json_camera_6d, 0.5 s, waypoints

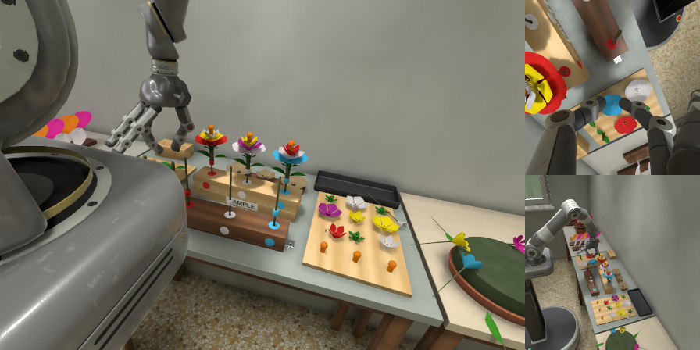R -251 -81 664, -14 89 43, -73 21 -65, 21, tips 0 -23 176, 30 125 157, 0 21 179, -30 124 158. Base. Camera 451, 8 -87 -49
{"arm": {"position": [-0.251, -0.081, 0.664], "rotation": [0.673, 0.402, -0.622, -0.728, 0.205, -0.655], "gripper": 0.021, "thumb": [0.000, -0.023, 0.176], "index": [0.030, 0.125, 0.157], "middle": [0.000, 0.021, 0.179], "ring": [-0.030, 0.124, 0.158]}, "base": [0.000, 0.000, 0.000]}

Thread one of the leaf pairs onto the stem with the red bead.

{"arm": {"position": [-0.372, -0.120, 0.799], "rotation": [0.718, 0.389, -0.577, -0.683, 0.239, -0.690], "gripper": 0.022, "thumb": [0.000, -0.023, 0.176], "index": [0.030, 0.125, 0.156], "middle": [0.000, 0.021, 0.178], "ring": [-0.030, 0.124, 0.158]}, "base": [0.000, 0.000, 0.000]}
